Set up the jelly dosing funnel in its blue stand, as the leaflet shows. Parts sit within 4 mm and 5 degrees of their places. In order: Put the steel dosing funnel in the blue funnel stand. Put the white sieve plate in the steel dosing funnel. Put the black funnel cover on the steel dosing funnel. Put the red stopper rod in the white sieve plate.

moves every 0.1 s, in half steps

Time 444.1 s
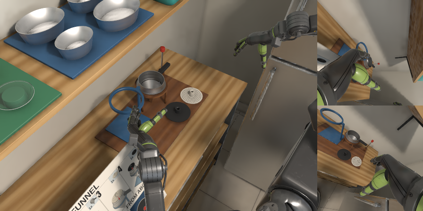C550 R597678458501600500422501563096t515488623i521606624m504606625r487607622l472604602e692632435 L500681395541488590580457458096t515512623i521394624m504394625r487393622l472396602e517721281

R501498498 L501498498
L501488498
L501472498
L501458498
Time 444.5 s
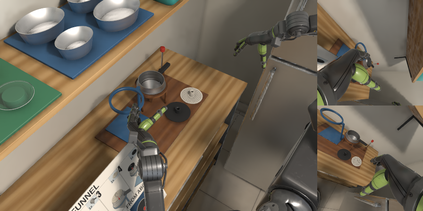C550 R597678458501600499422501563096t515488623i521606624m504606625r487607622l472604602e692632435 L500677395541488590580457458096t515512623i521394624m504394625r487393622l472396602e516720282

L501450498
L503454497
L503464497
L501478498
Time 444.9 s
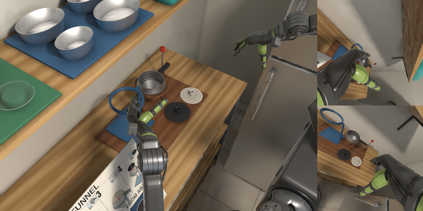C550 R597678458501600499422501563096t515488623i521606624m504606625r487607622l472604602e692632435 L501669395541488590580457458096t515512623i521394624m504394625r487393622l472396602e513715285

hold
hold
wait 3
L504496495
hold
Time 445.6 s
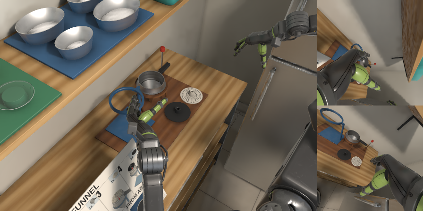C550 R597678458501600499422501563096t515488623i521606624m504606625r487607622l472604602e692632435 L501668395541488590580457458096t515512623i521394624m504394625r487393622l472396602e513715285

hold
hold
B501504503
B505514509
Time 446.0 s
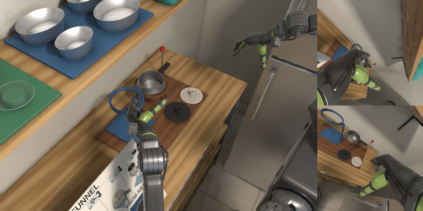C550 R596679458500600499422501563096t515488623i521606624m504606625r487607622l472604602e691632435 L500668394541489591580458458096t515512623i521394624m504394625r487393622l472396602e512715284

B510528517
B514540525
B517549531
B518554534
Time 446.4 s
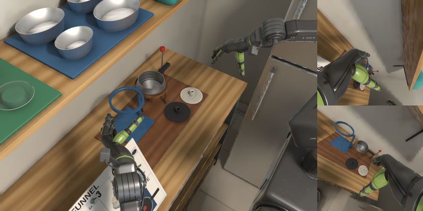C550 R569678443501600500417501556096t515488623i521606624m504606625r487607622l472604602e669631430 L479668372533488594583457465096t515512623i521394624m504394625r487393622l472396602e503715267

B518556534
B517552533
B516546529
B512535523
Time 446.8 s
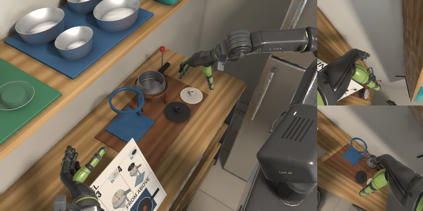C550 R539678425501600500412501548096t515488623i521606624m504606625r487607622l472604602e641632421 L457668345524488596586457473096t515512623i521394624m504394625r487393622l472396602e490715243

B508523514
B503510506
hold
hold
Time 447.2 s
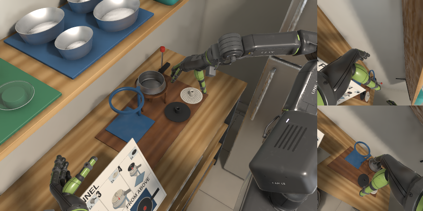C550 R535678422501600500411501547096t515488623i521606624m504606625r487607622l472604602e634633419 L454668341523488597587458474096t515512623i521394624m504394625r487393622l472396602e487715236

hold
hold
hold
hold
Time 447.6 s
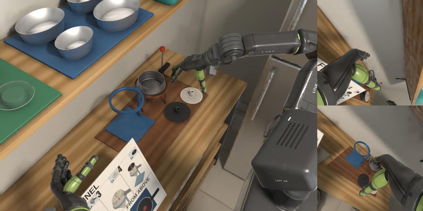C550 R535678422501600500411501547096t515488623i521606624m504606625r487607622l472604602e633632419 L453668341523488597587457474096t515512623i521394624m504394625r487393622l472396602e487715236

hold
hold
E498499
L502498499 E481492
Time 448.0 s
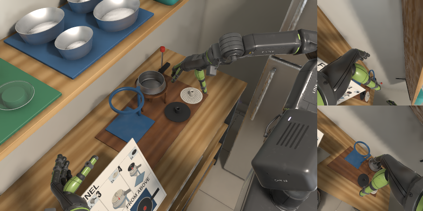C550 R535678422501600500412501547096t515488623i521606624m504606625r487607622l472604602e633632418 L454668341523488597587457474096t515512623i521394624m504394625r487393622l472396602e487715236

E454480
E428469
E419465
E433471
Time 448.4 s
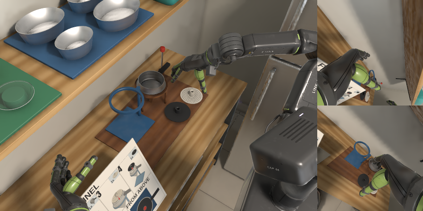C550 R535678422501600500411501547096t515488623i521606624m504606625r487607622l472604602e633632419 L453668341523488597587457474096t515512623i521394624m504394625r487393622l472396602e487715236

hold
hold
R501498498
hold
hold
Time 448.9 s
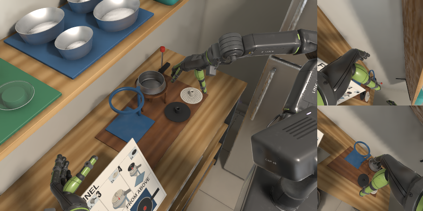C550 R535678422501600500411501547096t515488623i521606624m504606625r487607622l472604602e633632419 L454668341523488597587457474096t515512623i521394624m504394625r487393622l472396602e487715236

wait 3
R501498494497502501500
R499498488494504503500
R496498482487506507500
R494498474479508509500e505502498
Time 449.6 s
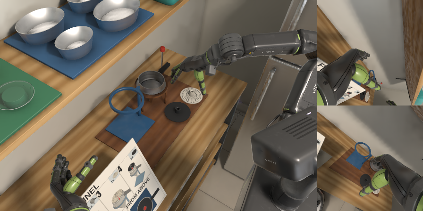C550 R534678420498600494413501549096t515488623i521606624m504606625r487607622l472604602e633632419 L454668341523488597587457474096t515512623i521394624m504394625r487393622l472396602e487715236

R492496468474512511500e506500497
R490494463467516514500e508500498
R488490455462518516500e508502498
R486486450455522517500e508504498
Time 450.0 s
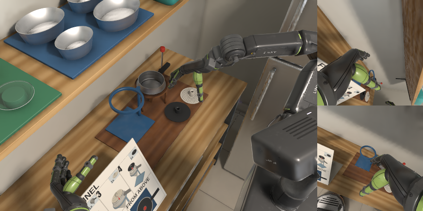C550 R531677411487595472419506558096t515488623i521606624m504606625r487607622l472604602e635632418 L454668341523488597587457474096t515512623i521394624m504394625r487393622l472396602e487715236

R485482447448526517500e510506498
R485476447441528516500e511504497
R485470447437532516500e511504497
R482464449431536515500e513506498
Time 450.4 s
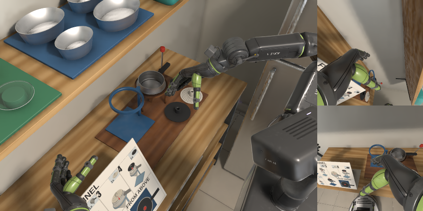C550 R527672398466572440431524568096t515488623i521606624m504606625r487607622l472604602e637633417 L454668341523488597587457474096t515512623i521394624m504394625r487393622l472396602e487715236

R482456454422536515500e513506498
R485450460415538511500
R485446469411542509500
R485446481406542506500
